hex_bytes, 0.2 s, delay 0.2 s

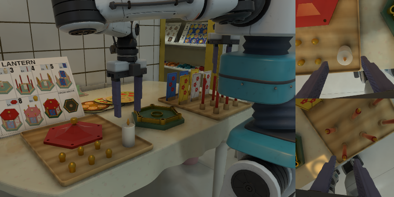R 334 177 1066, 0 100 0, 100 0 1, 40. L -63 258 737, 0 100 0, 70 0 71, 74. Base. Camera 391, 0 28 96, 100 -1 0

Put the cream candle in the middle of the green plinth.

800800800800800800AF38018019858008008006B4800800800
